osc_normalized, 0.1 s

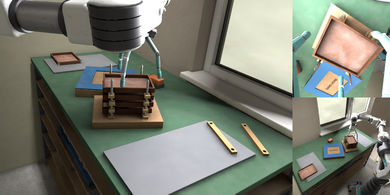R 346 -532 962, 0 1 -100, -39 92 0, 175, tips 0 -94 199, 82 47 199, -81 47 199. Base. Camera -466 -757 1290, 88 19 -44, 25 -97 8

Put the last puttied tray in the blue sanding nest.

[0.094, 0.067, 0.052, 0.000, -0.002, 0.086, -1.00, 0.000, 0.000, 0.000, 0.000, 0.000, 0.000, 0.000, 0.000, 0.000, 0.000, 0.000, 0.000]
